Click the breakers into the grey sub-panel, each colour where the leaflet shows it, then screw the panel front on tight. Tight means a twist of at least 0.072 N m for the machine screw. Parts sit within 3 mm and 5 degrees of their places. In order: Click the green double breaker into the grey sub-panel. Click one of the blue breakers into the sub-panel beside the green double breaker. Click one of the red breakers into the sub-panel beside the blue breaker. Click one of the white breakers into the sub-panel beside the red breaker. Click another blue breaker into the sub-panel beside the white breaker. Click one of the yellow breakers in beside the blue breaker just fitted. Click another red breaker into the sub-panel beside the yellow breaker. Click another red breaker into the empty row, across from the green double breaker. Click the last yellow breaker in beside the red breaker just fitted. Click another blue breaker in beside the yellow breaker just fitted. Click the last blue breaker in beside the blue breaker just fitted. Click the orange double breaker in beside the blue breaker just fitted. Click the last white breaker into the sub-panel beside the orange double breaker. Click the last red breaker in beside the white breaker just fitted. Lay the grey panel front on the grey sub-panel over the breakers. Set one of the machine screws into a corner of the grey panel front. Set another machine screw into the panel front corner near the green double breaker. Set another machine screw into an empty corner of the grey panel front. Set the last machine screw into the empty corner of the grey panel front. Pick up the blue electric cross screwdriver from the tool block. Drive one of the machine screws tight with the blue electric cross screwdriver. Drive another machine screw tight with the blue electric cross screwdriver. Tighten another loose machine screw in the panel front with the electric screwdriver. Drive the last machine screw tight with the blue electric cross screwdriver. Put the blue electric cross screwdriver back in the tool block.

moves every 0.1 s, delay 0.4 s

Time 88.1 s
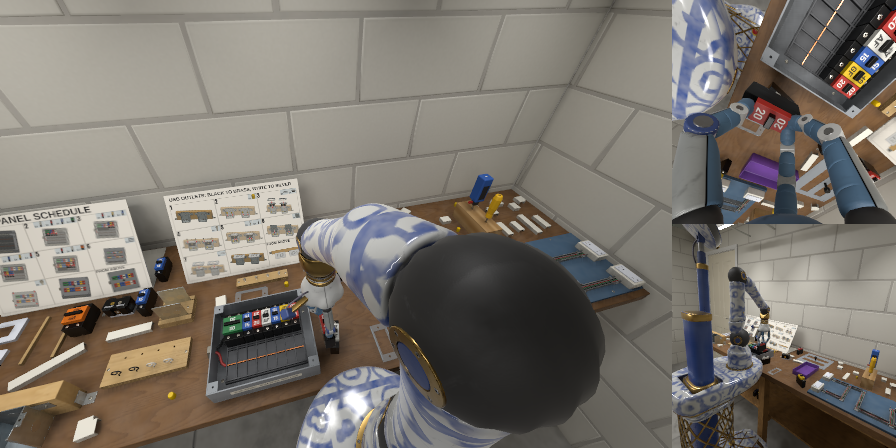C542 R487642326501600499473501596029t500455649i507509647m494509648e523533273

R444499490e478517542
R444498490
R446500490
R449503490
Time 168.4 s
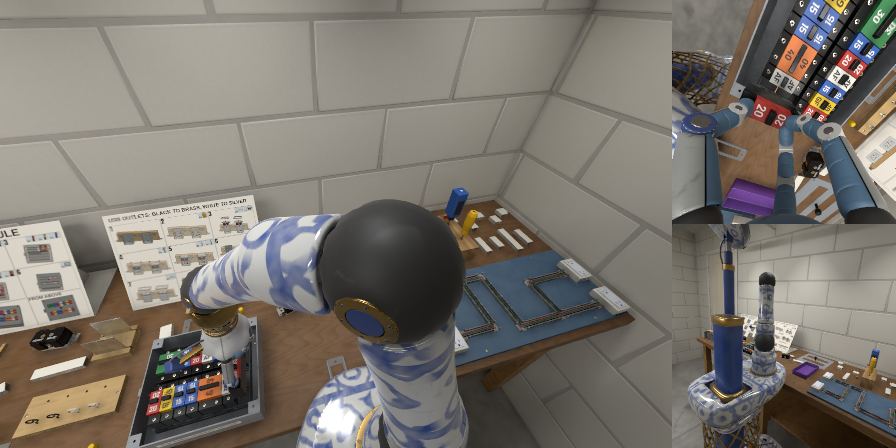C542 R445647304491600497474501597027t500454648i506507646m494507646e509535278

R502519502503500505500
R501526501504500506500
R499528500504500506500
R497524500
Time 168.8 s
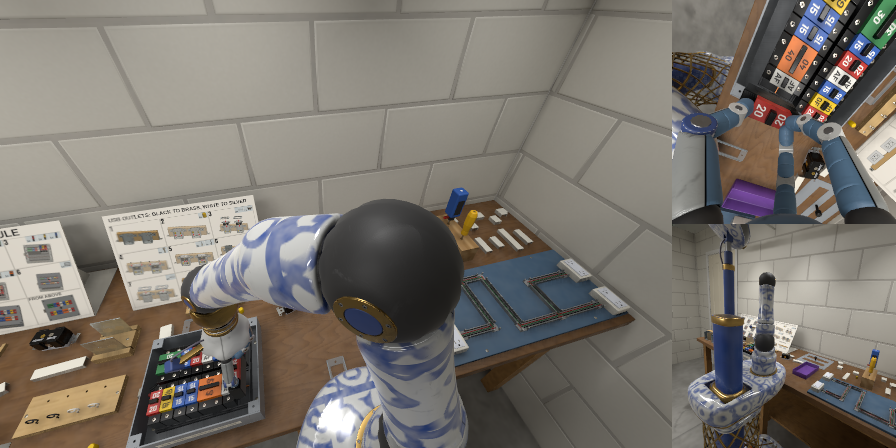C542 R445649304489599497474500597027t500454648i506507646m494507646e509535278

R496517500
R497512500
R499510500
R500509500
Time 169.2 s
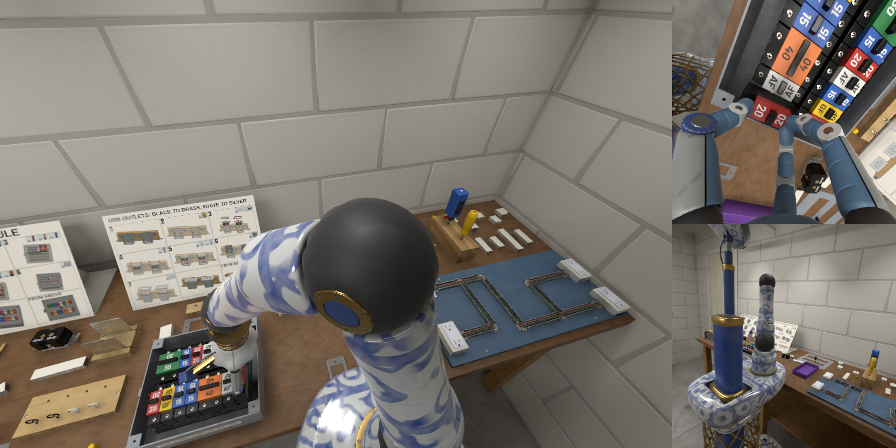C542 R444660305482598502475494597027t500454648i506507646m494507646e504537281

R500508500
R501505499
R501505500
R500501503
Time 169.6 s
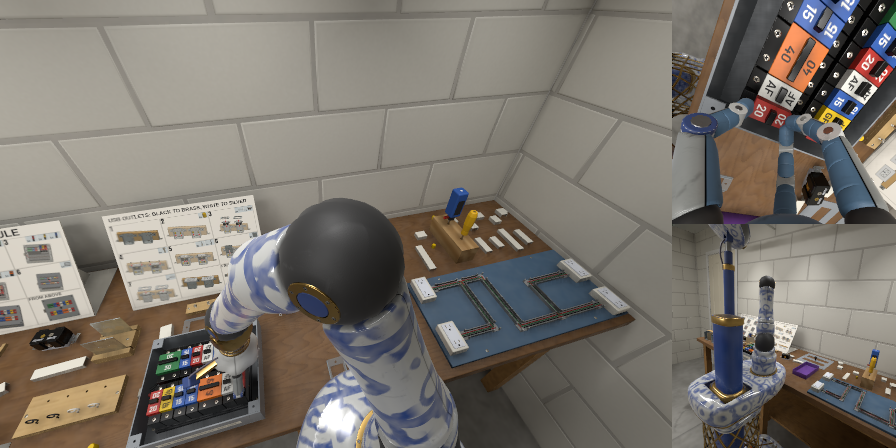C542 R443665305482598502475494597027t500454648i507507646m495507646e500539283

R500498505
R500497505
hold
hold
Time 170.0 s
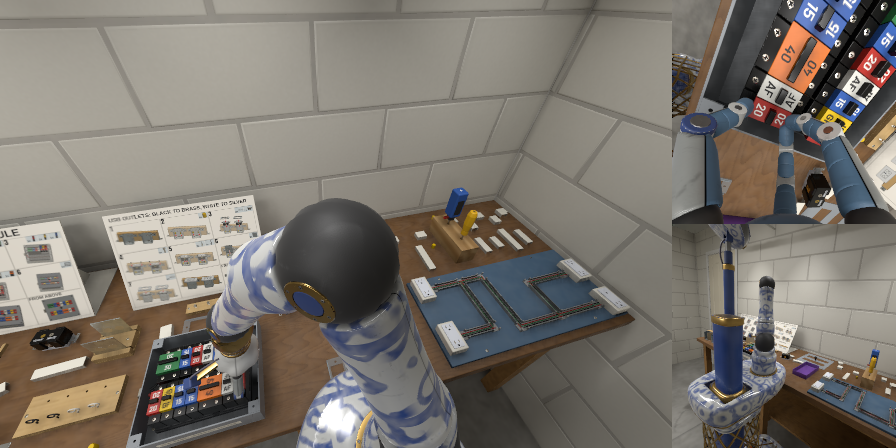C542 R443665305482598502475493597026t500453648i507506646m495506645e500539283

Rt500484499i506503500m494503500
Rt500470496i508505500m492505500
Rt500471495i508506500m492506500
R500499501500500500500t500480495i503503501m497503501
Rt500505500i498499500m500499501
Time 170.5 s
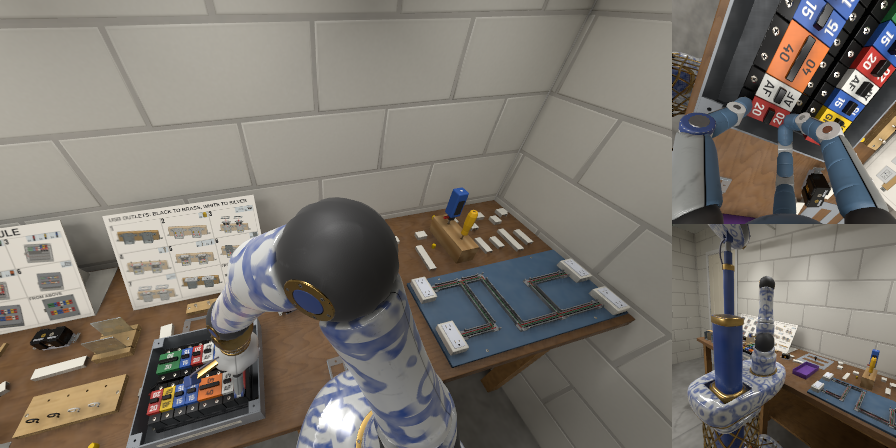C542 R443665306482598502475494597027t500450648i507504646m495504645e500539284

R500500500t500514502i497498500m502497501
Rt500516503i497498500
Rm501498501
Rt500505501
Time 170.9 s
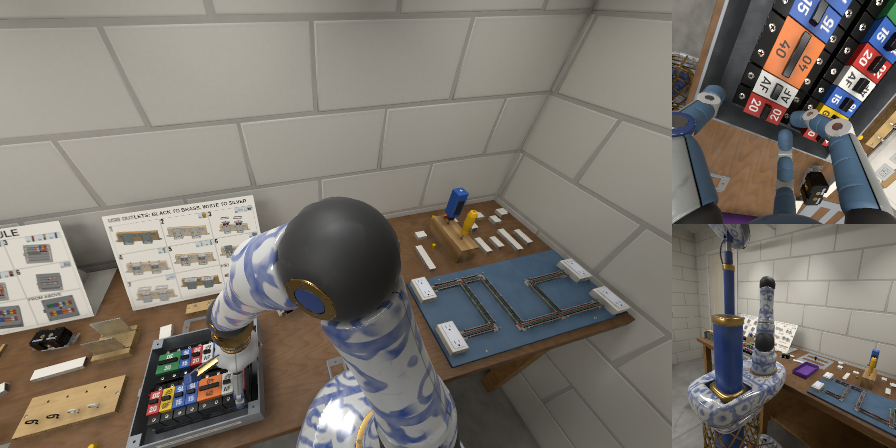C542 R443664307482598502475494597055t500423644i513508646m488509645e501539284

hold
hold
R504493507t500506500i513507501m487508500
R509486516t500511500i518510501m482511500
